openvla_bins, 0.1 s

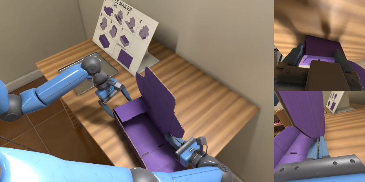R 129 179 785, -62 -44 65, 77 -49 41, 6. L -73 67 864, 43 72 54, 69 -65 31, 94. Base. Camera 774, 0 -64 -77

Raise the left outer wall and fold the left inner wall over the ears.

128 128 128 128 128 128 0 128 128 128 128 128 128 255 128 128 128
